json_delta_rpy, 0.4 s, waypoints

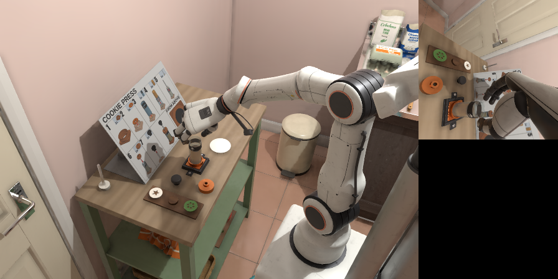R 587 -125 158, 40 -30 -87, 62 79 2, 49, tips 22 31 177, 34 101 178, 9 102 178, -14 59 87, -31 57 80. Base. Camera 28 691 1057, 38 -62 -68, -85 -52 0

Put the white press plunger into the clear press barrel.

{"arm": {"position": {"x": -0.1, "y": 0.1, "z": 5.3}, "rotation": {"roll": 0.0, "pitch": 0.0, "yaw": -0.5}, "thumb": {"thumb_x": 0.2, "thumb_y": -0.7, "thumb_z": 0.1}, "index": {"index_x": 0.0, "index_y": -0.2, "index_z": 0.0}, "middle": {"middle_x": 0.0, "middle_y": -0.2, "middle_z": 0.0}, "ring": {"ring_x": 0.0, "ring_y": -0.1, "ring_z": 4.2}, "little": {"little_x": 0.9, "little_y": -0.3, "little_z": 3.7}}}
